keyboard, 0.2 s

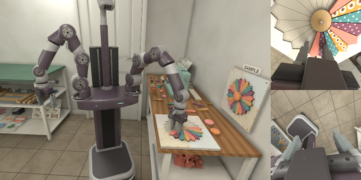R -546 448 797, 0 100 0, -96 0 29, 94. L 261 537 699, 1 100 0, 57 0 -82, 40. Base. Camera 576, 1 38 92, 100 -3 0

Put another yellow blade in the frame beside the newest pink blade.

L> r10 w4
